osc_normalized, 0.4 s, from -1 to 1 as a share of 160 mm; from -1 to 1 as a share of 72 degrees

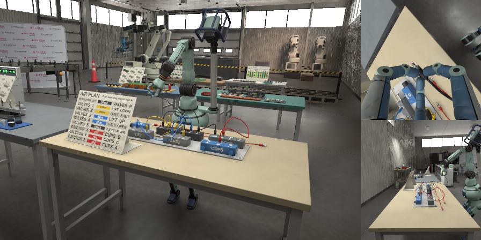R 341 -128 190, 14 -47 -87, -22 84 -49, 12, tips 0 -12 131, 13 6 132, -13 6 132. Base. Camera 1961 836 510, -88 -40 -25, -42 91 3

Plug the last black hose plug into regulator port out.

[0.001, 0.257, 0.423, 0.176, 0.002, -0.334, 1.00, 0.000, 0.000, 0.000, 0.000, 0.006, 0.000, 0.000, 0.006, 0.006, 0.000, 0.000, 0.000]
